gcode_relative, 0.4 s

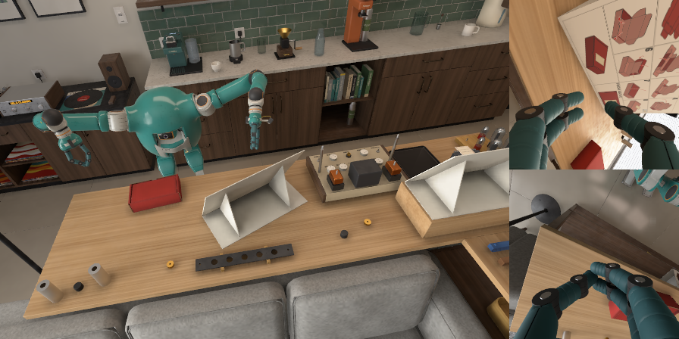R 389 -376 1019, 21 15 -97, -40 91 5, 0, tips 0 -4 145, 12 4 146, -12 5 146. L 573 381 1030, 67 -30 -68, 65 -21 73, 26, tips 0 22 146, 12 -21 146, -12 -21 147. Base. Camera 1584 127 1854, -71 17 -68, 30 95 -7

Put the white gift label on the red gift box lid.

T2 G91 G1 X0.0 Y0.0 Z0.0 A0.0 B0.0 C0.0 S25.8
M100 (base) 4.7 16.9 0.2
